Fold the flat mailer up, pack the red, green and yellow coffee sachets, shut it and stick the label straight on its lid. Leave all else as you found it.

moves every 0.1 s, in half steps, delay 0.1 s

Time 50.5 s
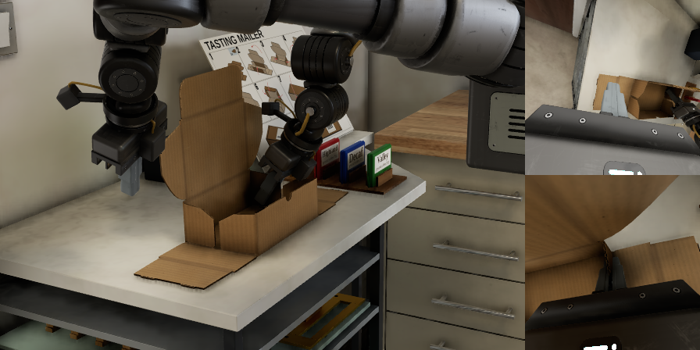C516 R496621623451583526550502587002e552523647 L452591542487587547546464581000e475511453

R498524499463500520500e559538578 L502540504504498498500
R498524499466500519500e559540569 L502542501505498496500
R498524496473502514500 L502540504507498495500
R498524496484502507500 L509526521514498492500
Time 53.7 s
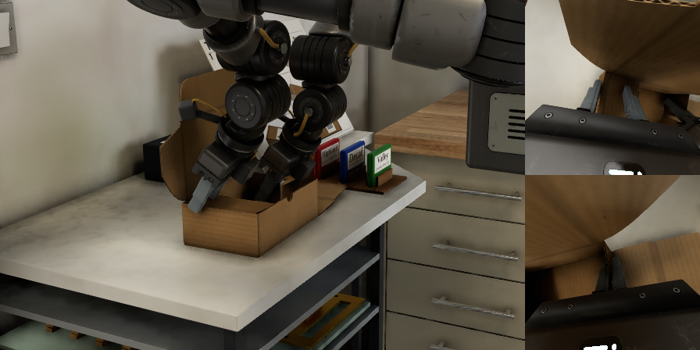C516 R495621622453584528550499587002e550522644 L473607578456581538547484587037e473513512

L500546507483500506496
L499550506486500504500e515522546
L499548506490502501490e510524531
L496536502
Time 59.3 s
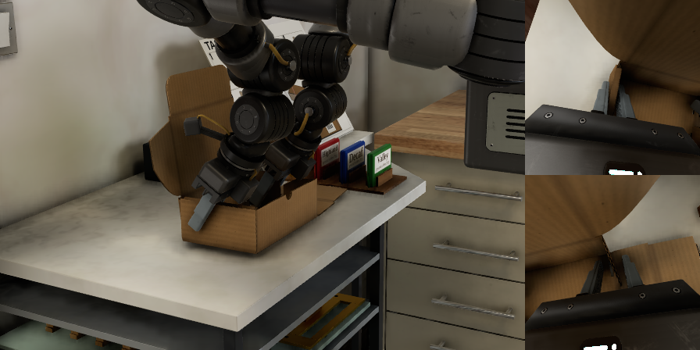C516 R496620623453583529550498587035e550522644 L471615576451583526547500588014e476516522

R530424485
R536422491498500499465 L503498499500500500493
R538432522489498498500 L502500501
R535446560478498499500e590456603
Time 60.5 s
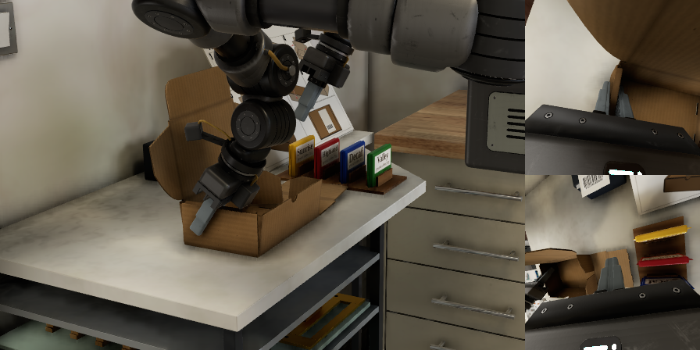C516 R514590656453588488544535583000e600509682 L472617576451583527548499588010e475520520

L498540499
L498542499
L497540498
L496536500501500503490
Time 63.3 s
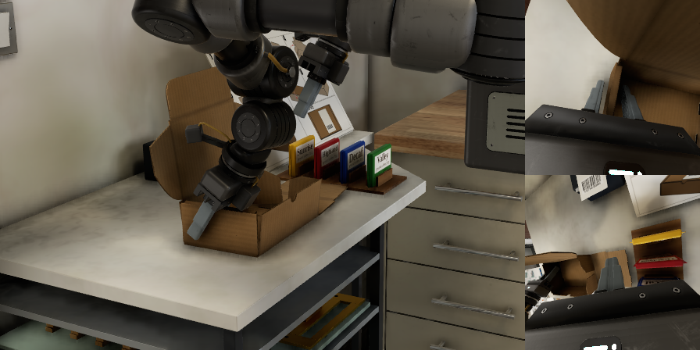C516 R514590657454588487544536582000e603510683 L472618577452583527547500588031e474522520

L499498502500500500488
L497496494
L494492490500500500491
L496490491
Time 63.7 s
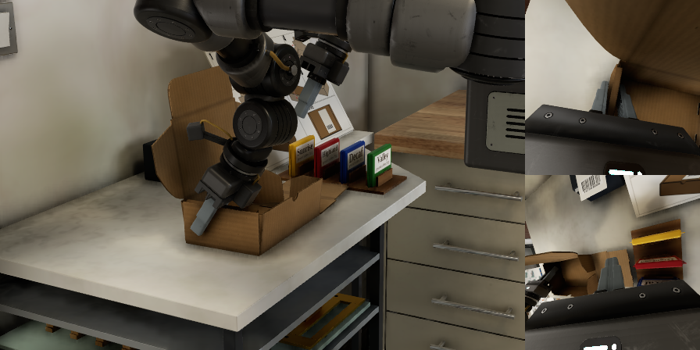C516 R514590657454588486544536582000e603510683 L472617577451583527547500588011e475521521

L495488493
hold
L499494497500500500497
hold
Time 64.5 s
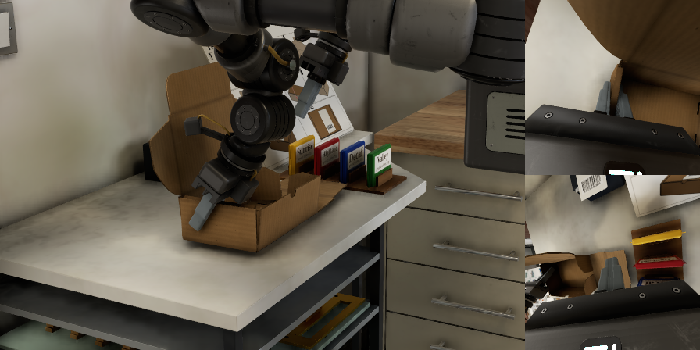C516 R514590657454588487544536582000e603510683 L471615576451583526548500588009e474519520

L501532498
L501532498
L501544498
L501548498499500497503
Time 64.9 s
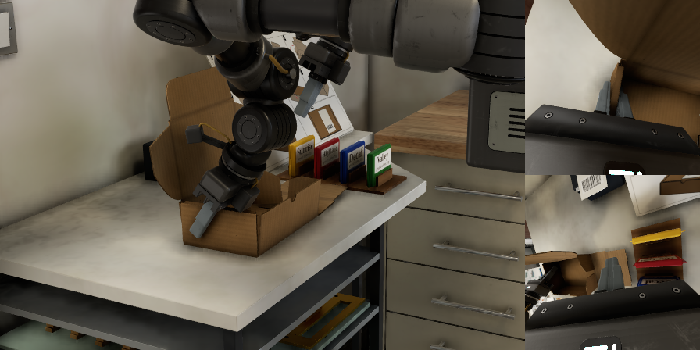C516 R515590657453587487544536582000e603510683 L471618576450582527547500588009e474523520

L500546500501500498497
L498542499502500501495
L496532500503498506490
L496528500
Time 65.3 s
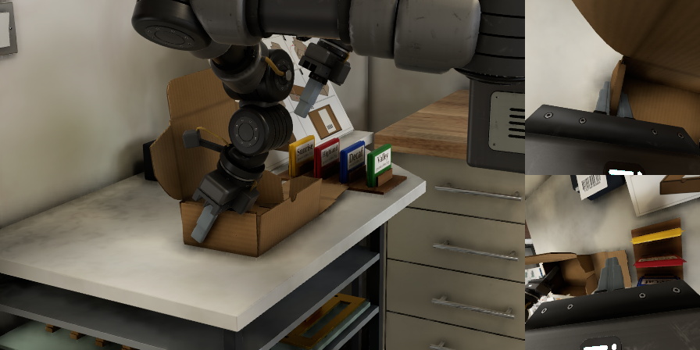C516 R514590657453587487544536582000e602510683 L472620576454585526548500588009e474524519

hold
hold
hold
R477514464515502502540 L496516500e504510514
R457528427532506505500 L496508500
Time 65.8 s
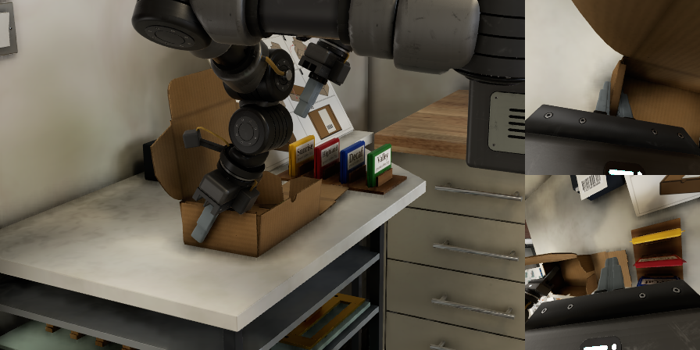C516 R514590657453588487544536582000e603510683 L472620576454585525548500588009e474524519

R447536400543506506500e366484432 L495506501
R448532398542506508500e352484408 L496506500
R452532403542506508500e346490383
R455538409537506508500e352504368 L496506502503500506508
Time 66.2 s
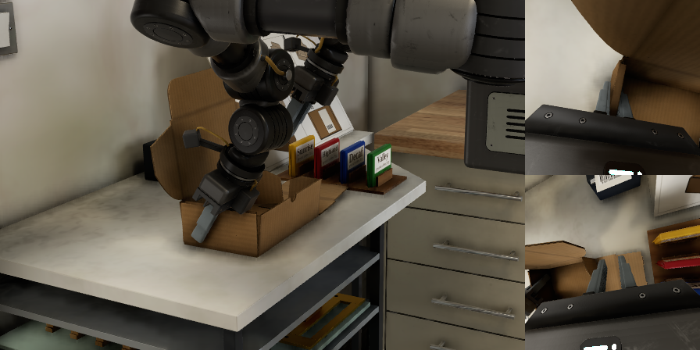C516 R505596641450586510546516587029e580508671 L472620575454585525547500588009e474523520

R464556431528504504500
R473570452517502503500 L495508501503500506500
R484580472
R491578483502500501490
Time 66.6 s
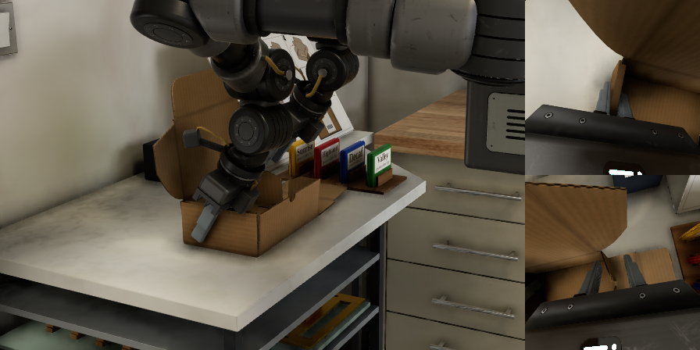C516 R498606626448580528548501588040e556512650 L472620575454585525547499588009e474523520

R495564493 L496512502
R498546496500500500482 L496516502
R494526499 L495518501
R493518500500500500474
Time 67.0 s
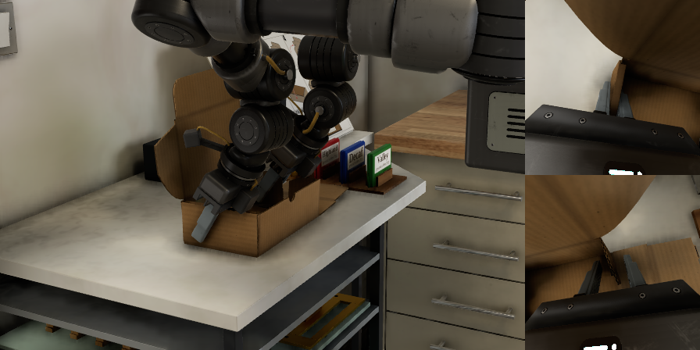C516 R497619623447580529548500587040e552523647 L472620576454585525548500588009e474523520

R490516501
R491514499501500503472
R491512499
hold
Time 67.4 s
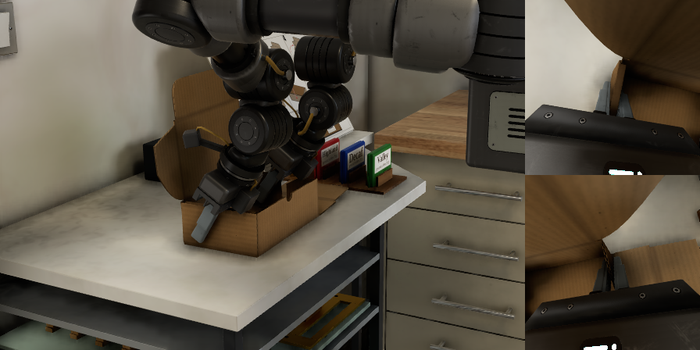C516 R495620623448581527547501588003e552524647 L472620576454585525548500588010e474523519

R495512504
R495512504502502504500
R496516502502502501500 L495518501
R497520501501502498500 L495522501
R498524499499502495500
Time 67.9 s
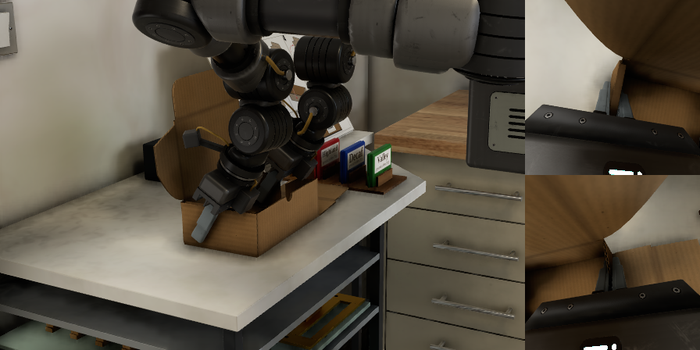C516 R495620623449581528547500588002e552524647 L472620576454585525548500588009e474523519

R498528499497502494500e497510494
R498528499497500494500
hold
R497526501 L495522501
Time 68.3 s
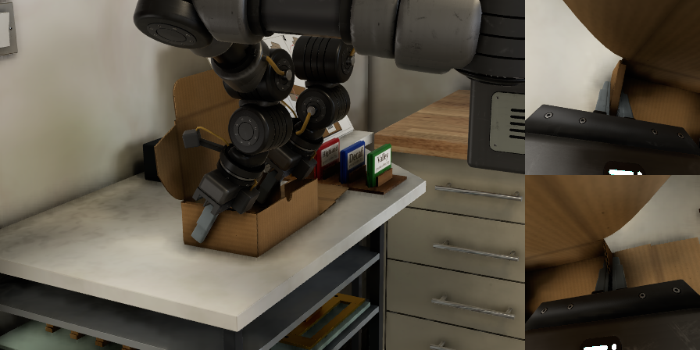C516 R496620623451583527548500588003e552524646 L472620576454585525548500588010e474523519

hold
hold
R497512501 L496524502506500510490
R497502501499500497532 L495524504
R497498501
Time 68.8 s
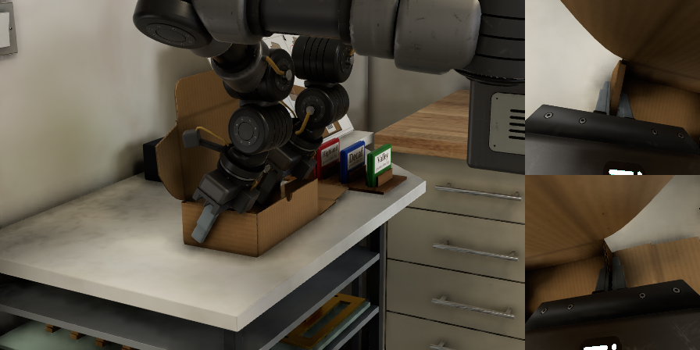C516 R496620623451583527548500588002e552524646 L472620576454585525548500588010e474523519

hold
hold
hold
hold
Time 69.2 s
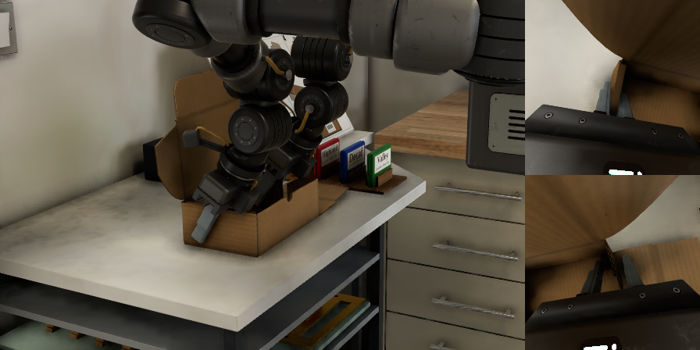C516 R496620622452584527548500588034e552523646 L472620576454585525548500588009e474523519

R499496502
R509468496
R522436490499500502465
R534416494496500500500e523426516
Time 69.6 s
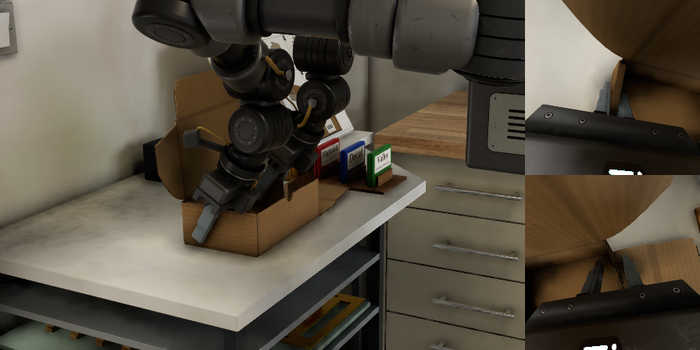C516 R497616622452583527548500588034e552521647 L472620576454585525548500588009e474523519

R540414511491500499500e543422537
R540432555479498497500
R537452595468496495500
R536464621464496495500 L494524503504498509500
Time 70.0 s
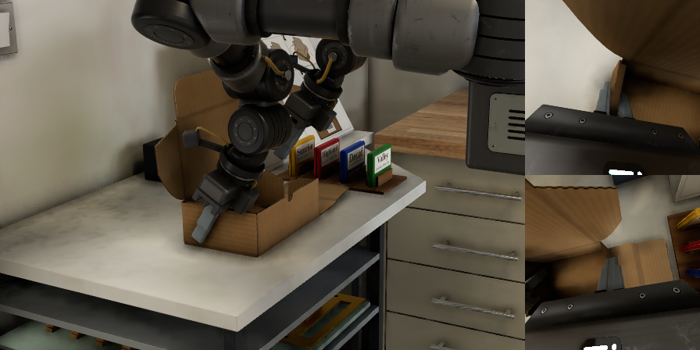C516 R505600627452586518548508588000e562508655 L472620576455585525548499588009e474523520

R536464625461496496500
R534464621460496498500e656512590
R529464609464496498500
R518478573478498499500
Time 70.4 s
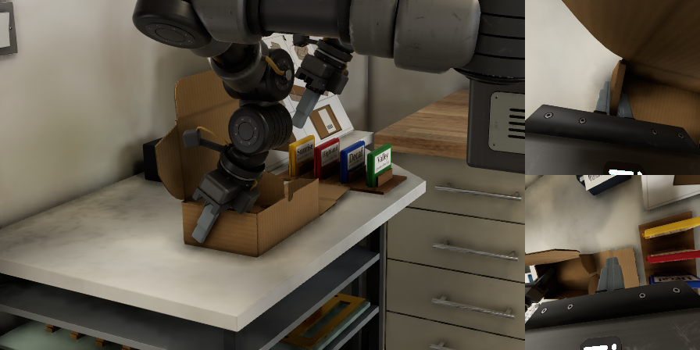C516 R512593648454588497546527585000e593509679 L472620576454585525548500588009e474523519

R505494531
R495504504498500499500
hold
hold
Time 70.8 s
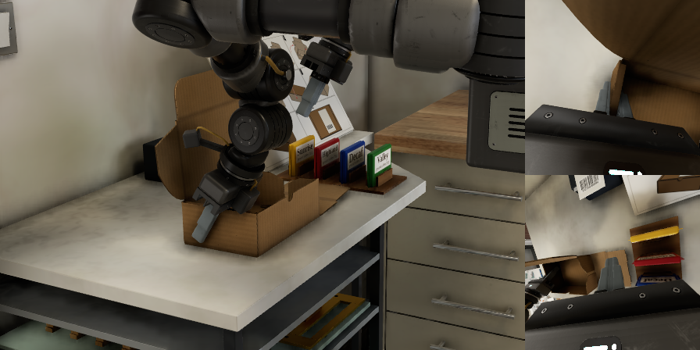C516 R515590657454588487545536582000e603510683 L472620576455586525548500588009e474523519

hold
hold
R499504502
hold
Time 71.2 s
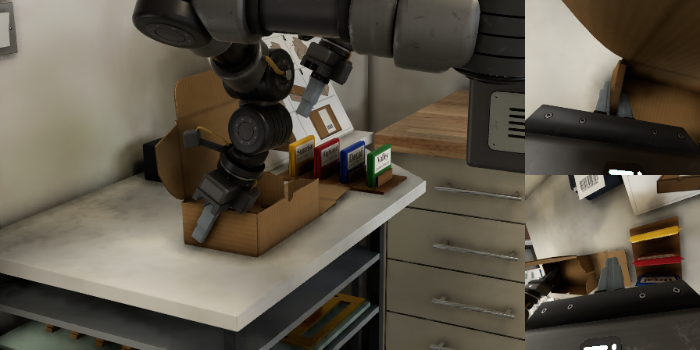C516 R515590657454588487545536582000e603510683 L472620576455586525548500588009e474523519

hold
L494524503
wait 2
R496518500497500501500 L494524503517498503500
R496532500496500502500 L495524501530498496500
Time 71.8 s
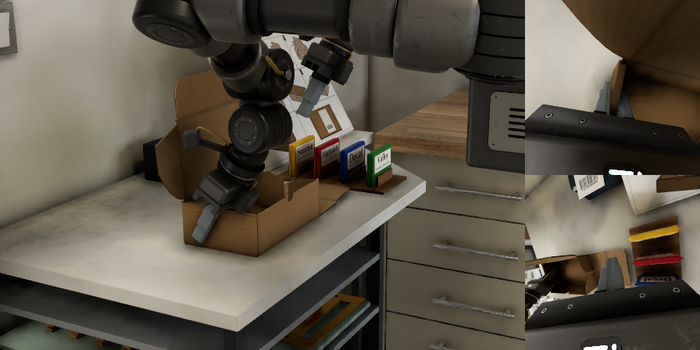C516 R516590657454588487545536582000e604510684 L472620576455586525548500588009e474523519

R497540498495500501500 L493524500538496490500
R497540498495502501500 L493524500538494490500
R498540499495502501500 L495524501535492492500
R495538497494500503500 L495524504528492495500e492550438
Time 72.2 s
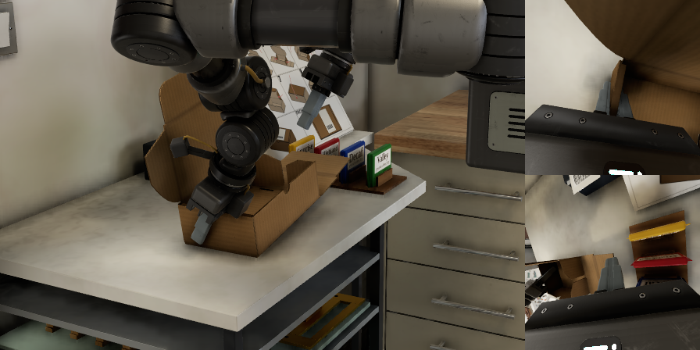C516 R516597656453587485545539581000e604515685 L472620575464584541548479585009e469527502

R486526480486500508500 L495524504519494499500e498536464
R477514464479500513500 L494524506509496505500e498526492
R480504470480502514500 L496524507497496512500
R488500489491504511500 L496524507488496516500
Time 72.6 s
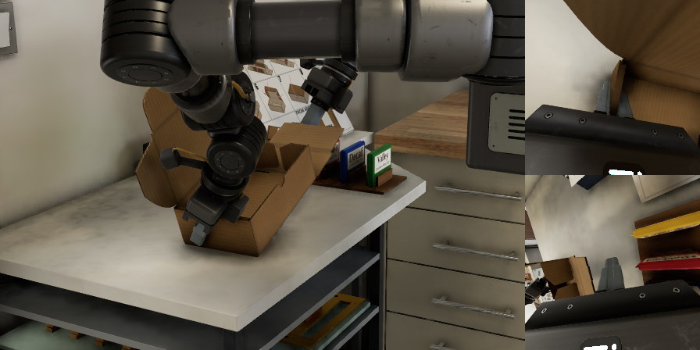C516 R514602652448583478543548577000e605522686 L472620575468581550545466583009e467530492

R492500498499506509500 L498524508483496520500
R491504495502506508500 L498524508481498521500
R489508487504506509500 L496526507481498521500
R488510481506506510500 L496526507481500521500
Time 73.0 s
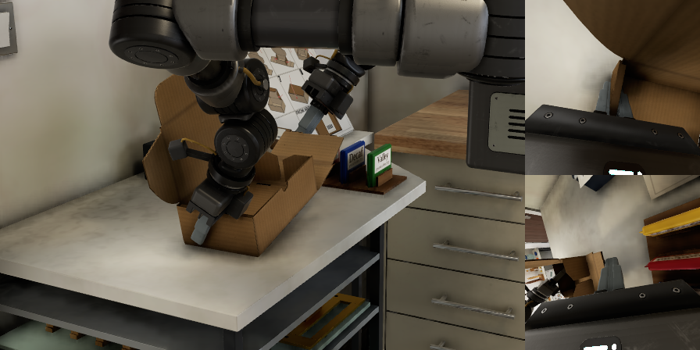C516 R512601650442578477542553574000e607525686 L472620575462584539546481587009e469526504

R481498473506506510500 L494526506481500521500
R475484463506508510510e474492492 L495526504483500520500
R472476456505510515509 L494524503491500516500
R471478455505510515522 L493524500499500513500
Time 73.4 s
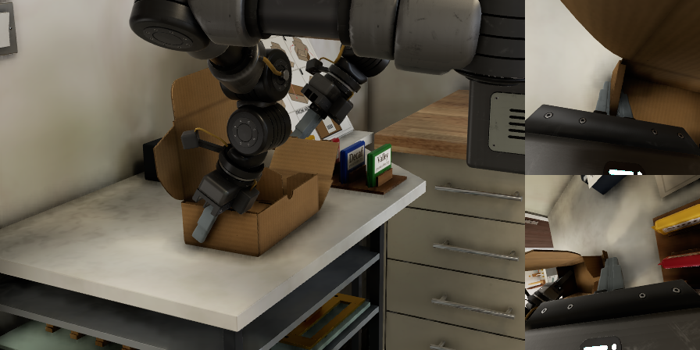C516 R510601645435574483542553574000e604526686 L472620576455586525547499588009e474524518

R472490456505506507500
R473504459507502500526
R476514465513500494500
R479518472519500488509
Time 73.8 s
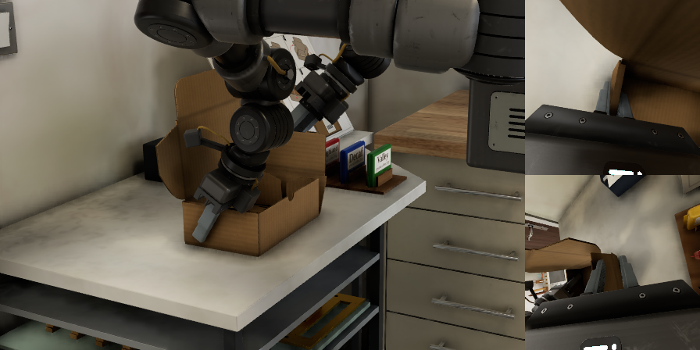C516 R505598636430571490542552574033e596525683 L472620576454585524548501588009e474523520

R484514477524500486500
R484510479524500486500
R480508475521500487500e423466446
R476508470518500489500e426470443
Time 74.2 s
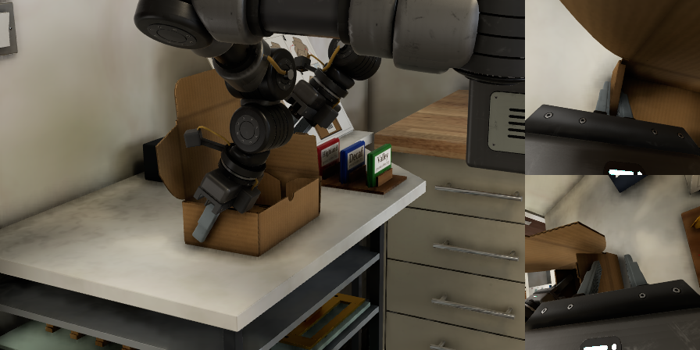C516 R502600630436577500545538581042e582520675 L472620576454585524548501588009e474523520

R477510468515500490500e432474442
R479512469514500492500
R480518470511500493500
R481526473508500493500
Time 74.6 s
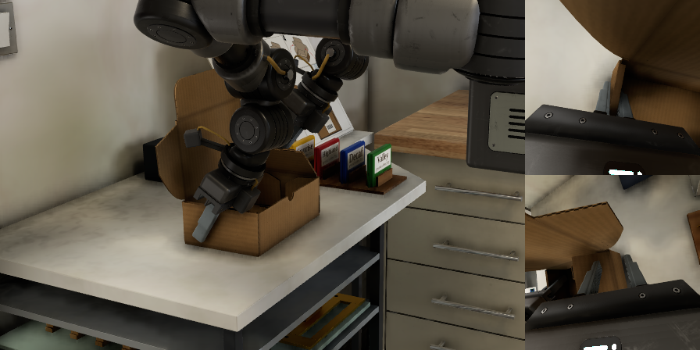C516 R499601625441580509547525584041e568515664 L472620576454585524548501588009e474524520

R484532479507500495500
R485536482508500493495
R490538490511500493500
R495538497515500490496 L493524500504500509500
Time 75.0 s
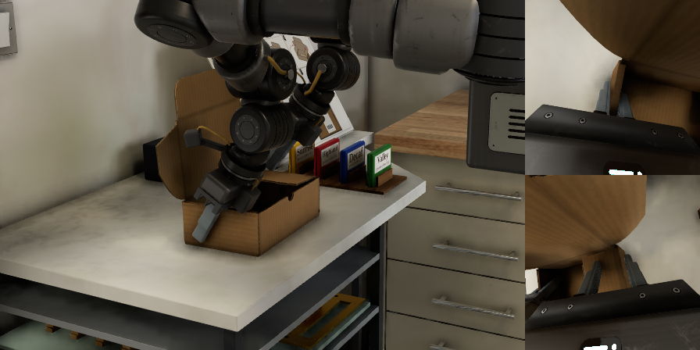C516 R496606620444581514548518586037e560517656 L472620576454585524547501588009e474524520

R495544497515498490500
R495548497514498487496
R494546499512500491500
R497544498508500493490
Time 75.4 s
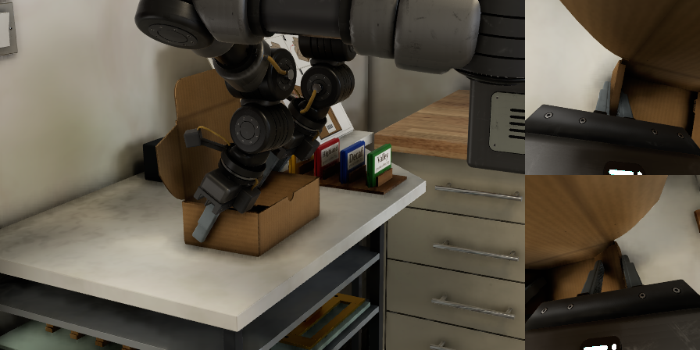C516 R496612620449582524549505587032e554520649 L472620576454585524547501588009e474524520

R498536503
R499524502498498496490
R499512506
R499508509499502497490
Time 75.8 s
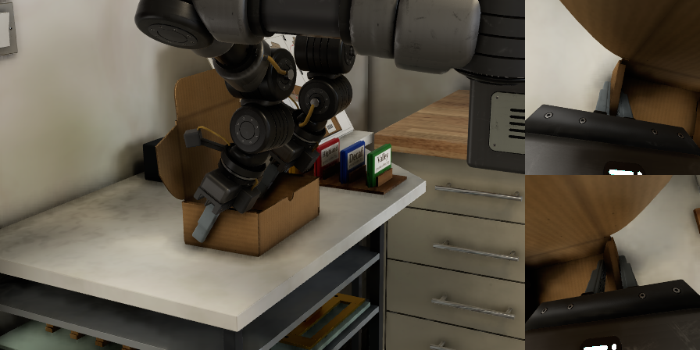C516 R497616621450582527548500588023e552522646 L472620576454585524547501588009e474524520

R501504510499502497490
R502500513502502497490
R501498510502502497490
R499498509503502495490
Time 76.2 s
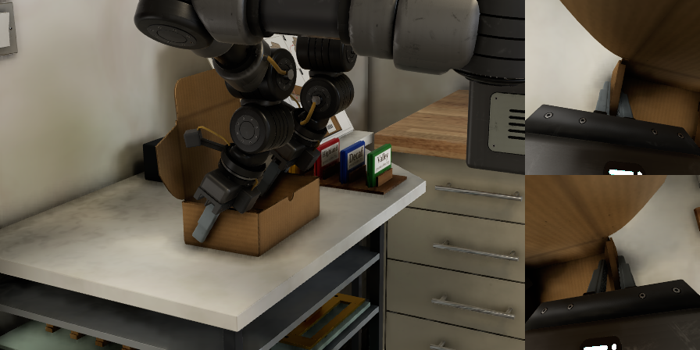C516 R497616621450582526548502588020e553522648 L472620576454585524547501588009e474524520

hold
R498504508504500498500
hold
hold
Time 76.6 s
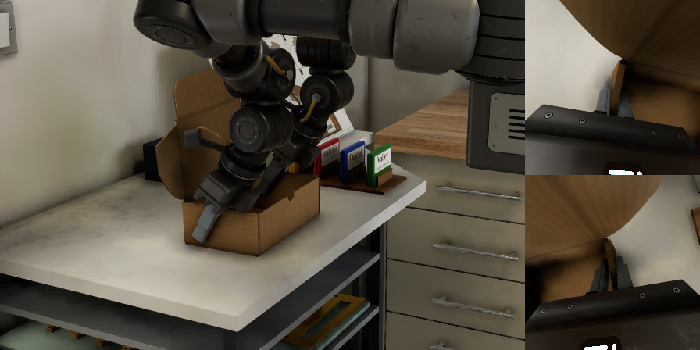C516 R497615622450583526548501588015e553521649 L472620576454585524548500588009e474524520

R497502505502502497494
hold
hold
hold
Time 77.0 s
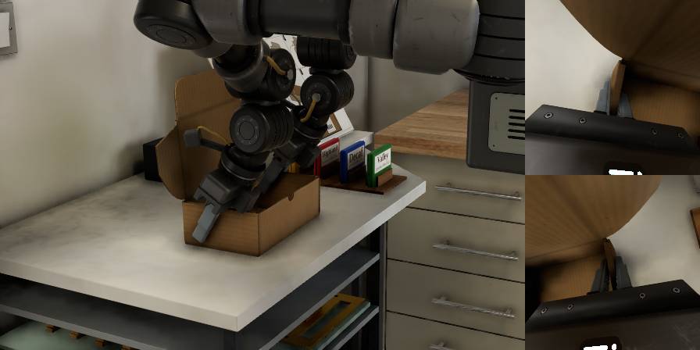C516 R497615622451583526549501587013e554521649 L472620576454585524548501588009e474524520

R497504505503500499509
hold
hold
hold
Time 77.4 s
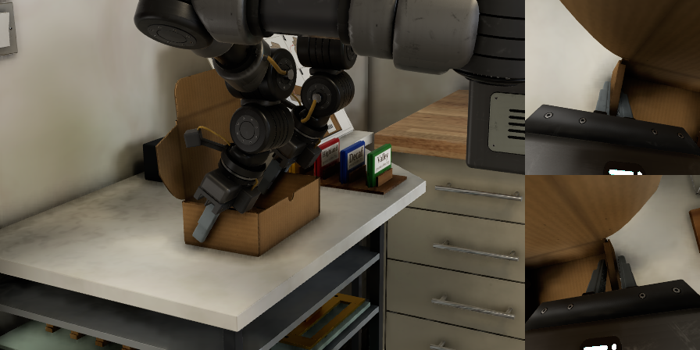C516 R498615622451583527548501588022e554521649 L472620576454585524548501588009e474524520

R494508499
R491520492e488508484
R491524492
R491516495
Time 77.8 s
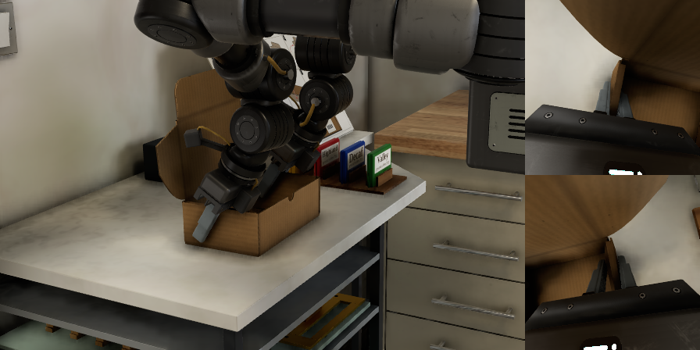C516 R497617621451583527549500587022e552522647 L472620576454585524548501588009e474524520

hold
hold
R496504500498500499497
R497504501
hold
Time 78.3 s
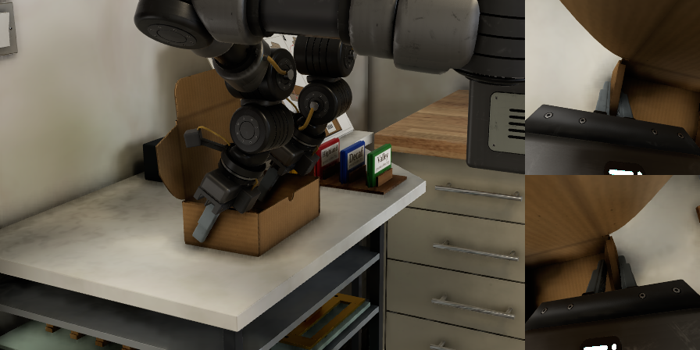C516 R497618621451583527549500587022e552523646 L472620576454585524548501588009e474524520

hold
R497504501500500500496
R497500501
R498498503501500498504
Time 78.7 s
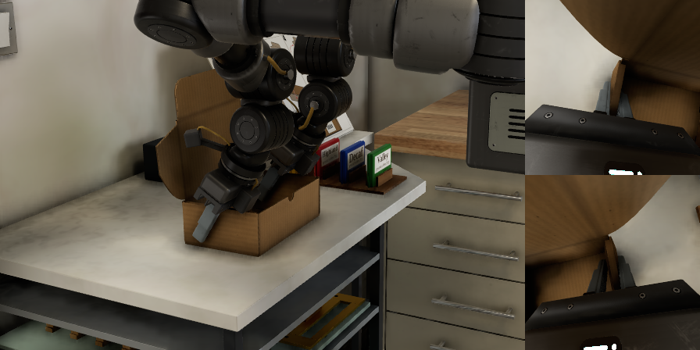C516 R497618621451583527549500587020e552523647 L472620576454585524548501588009e474524520

R498496503
R498494503501500498492
R499494506
R499494506500500500493
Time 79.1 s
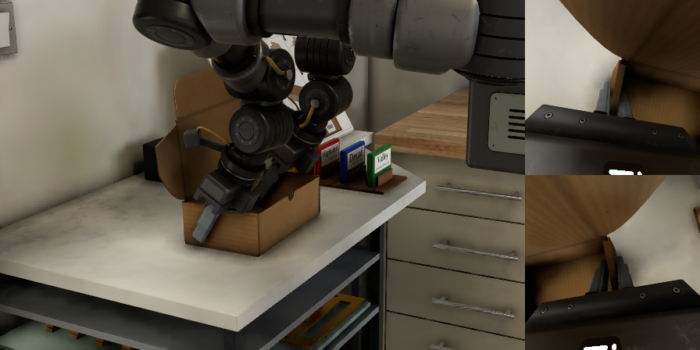C516 R497617622451583527549500587015e552522647 L472620576454585525548500588009e474524519

R498494503
R496492500
R495492501500500500500
hold
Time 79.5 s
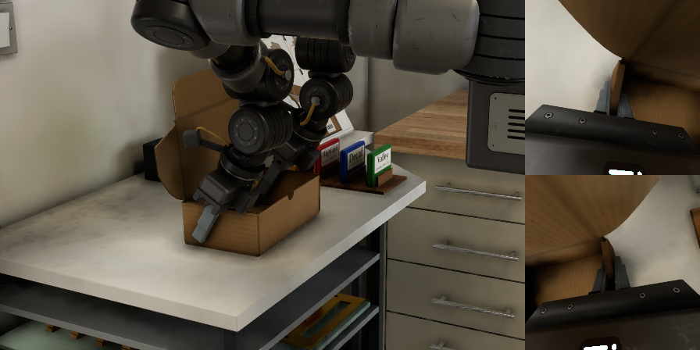C516 R497616622451583528549499587010e553521647 L472620576455585526548499588009e474524519

R497496501
hold
hold
hold
R496514502
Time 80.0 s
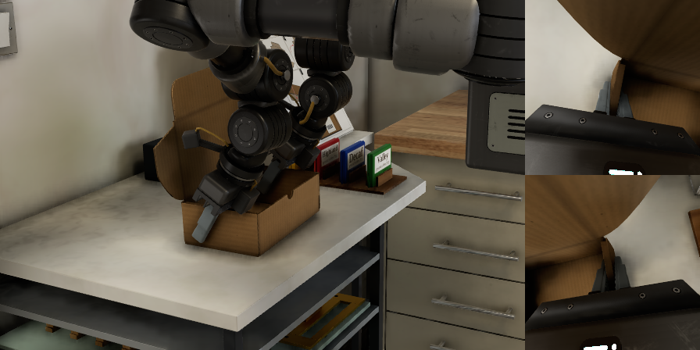C516 R497615622452583528549499587010e552521647 L472620576455585526548498588009e473524518

R498528503
R499536502
R499534502
R498536499
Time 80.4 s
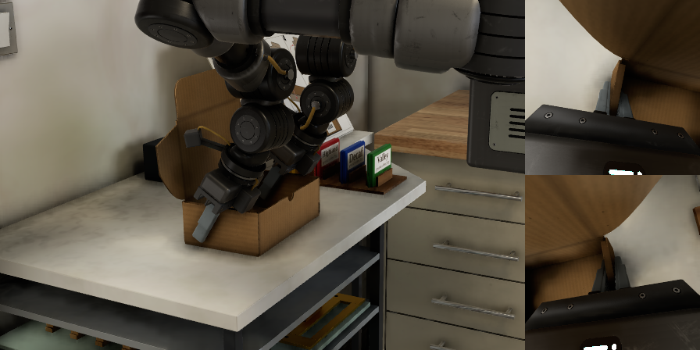C516 R497618623450582527548500588010e553523648 L472620576454585524547501588009e474524520

R499540502
R499540502
R497536501500500500495
hold
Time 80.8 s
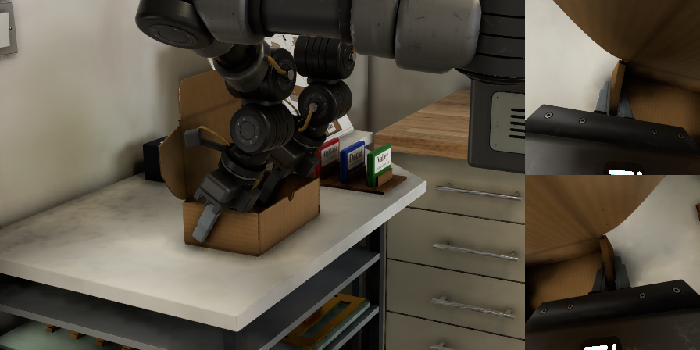C516 R497620622453584526549500587010e553525648 L472620576454585524547501588009e474524520

hold
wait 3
R495524501 L493512500
R495518501 L493500500504500509521
R495516501 L493498500
